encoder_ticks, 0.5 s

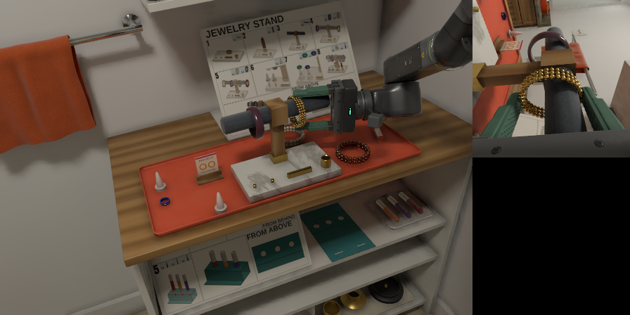R joints -14 38 85 94 84 -33, 484 343 139, -13 99 0, 0 0 100, 71. Torso joints 253. Base. Camera -316 321 569, 81 18 -56, 15 -98 -11
1883,2483,3010,3117,3004,1672,71,253,0,0,2048

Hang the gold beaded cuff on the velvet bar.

1885,2482,3011,3116,3006,1672,63,253,0,0,2048
